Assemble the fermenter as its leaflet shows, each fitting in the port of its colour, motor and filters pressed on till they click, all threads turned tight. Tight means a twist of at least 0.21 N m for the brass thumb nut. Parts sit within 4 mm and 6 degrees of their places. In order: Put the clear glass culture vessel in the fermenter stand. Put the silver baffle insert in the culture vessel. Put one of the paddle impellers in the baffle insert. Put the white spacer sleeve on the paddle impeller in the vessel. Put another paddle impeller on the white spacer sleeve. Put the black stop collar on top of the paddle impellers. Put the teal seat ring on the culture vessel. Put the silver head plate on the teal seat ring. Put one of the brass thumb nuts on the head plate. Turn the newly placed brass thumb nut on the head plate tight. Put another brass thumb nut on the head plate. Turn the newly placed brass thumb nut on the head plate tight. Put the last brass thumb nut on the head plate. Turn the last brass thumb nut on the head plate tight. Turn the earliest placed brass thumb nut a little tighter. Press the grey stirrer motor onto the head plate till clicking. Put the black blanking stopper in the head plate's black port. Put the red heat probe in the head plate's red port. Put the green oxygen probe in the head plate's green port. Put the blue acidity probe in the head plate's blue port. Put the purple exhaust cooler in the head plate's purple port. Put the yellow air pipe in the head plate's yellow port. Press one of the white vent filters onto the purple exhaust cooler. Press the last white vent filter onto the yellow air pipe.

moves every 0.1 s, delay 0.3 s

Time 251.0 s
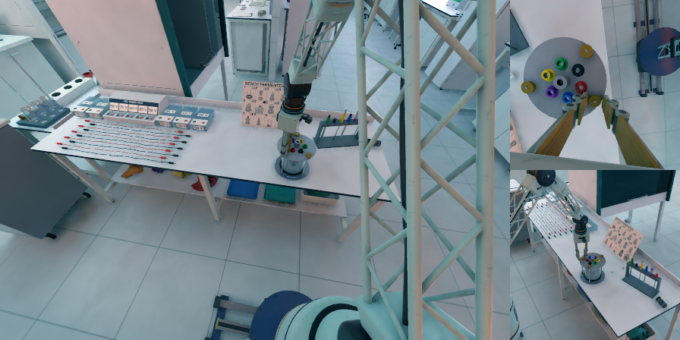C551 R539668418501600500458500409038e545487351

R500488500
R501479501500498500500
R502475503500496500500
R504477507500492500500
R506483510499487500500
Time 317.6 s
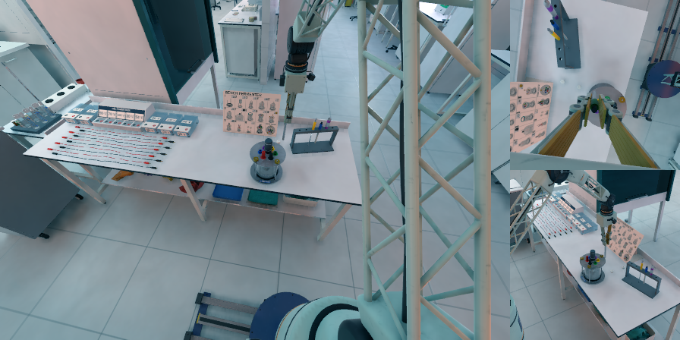C551 R540642449501600502491502400018e547488352

R496515495
R500509500
R501503501
hold
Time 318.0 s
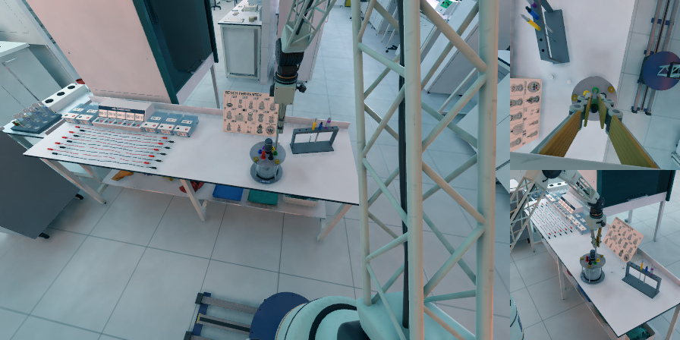C551 R531648437501600501486501401018e542485349

hold
hold
R500502500
R500504500
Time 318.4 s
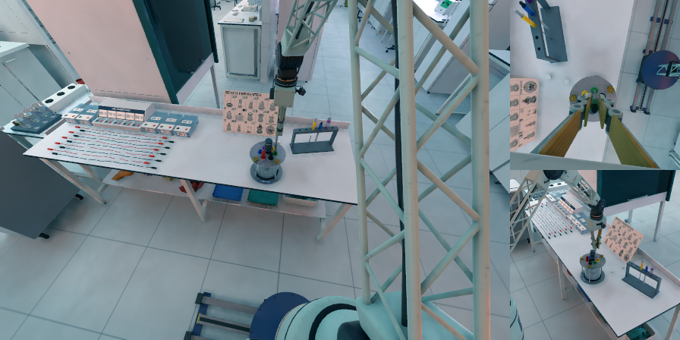C551 R531650437500600500486500401018e542486350

R500506500
R500506500
R500506500
R500505500
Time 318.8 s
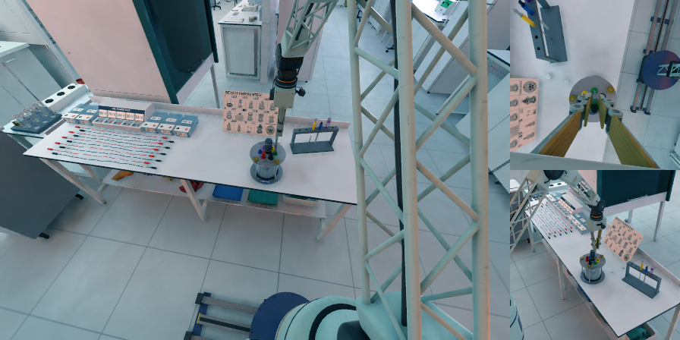C551 R531652437500600500486500401018e542487350

hold
R500501500500500500500
R500500500
hold
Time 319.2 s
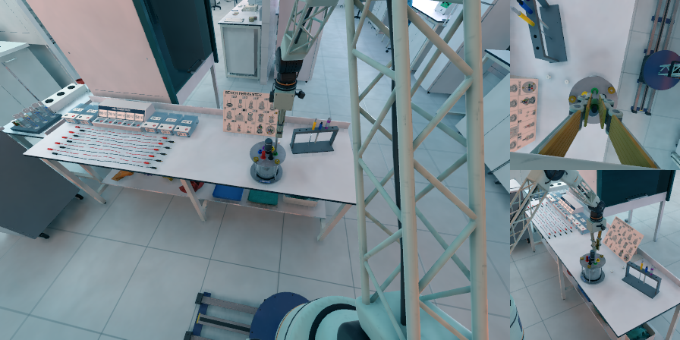C551 R531654437500600500486500401018e542488352

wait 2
R500505500
R500512500
R500524500
R500533500
